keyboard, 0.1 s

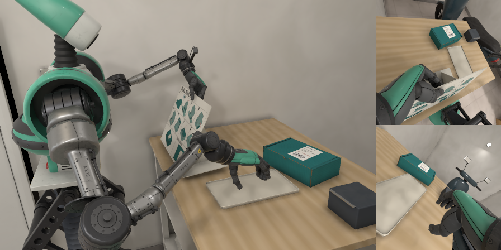R 160 485 812, 24 96 10, 88 -26 39, 58, tips 15 11 124, 21 84 126, 4 83 126, -12 84 121, -28 86 110. L 9 354 1281, -28 58 -76, -84 -53 -10, 0, tips 15 -40 124, 22 -52 125, 5 -52 125, -13 -51 121, -27 -50 108. Base. Camera 624, -2 35 94, 100 5 0

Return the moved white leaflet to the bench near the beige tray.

R> x1 L> f5 s1
